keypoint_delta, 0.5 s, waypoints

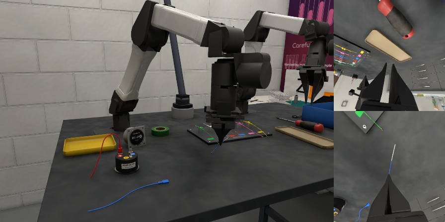R 137 202 550, 0 100 -4, 98 -1 -19, 0. L 492 137 774, -33 86 -40, 76 -1 -65, 13. Camera 252, 0 22 98, 100 0 0

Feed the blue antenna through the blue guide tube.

R549499533501500495502500508 L500500500500500500500500500
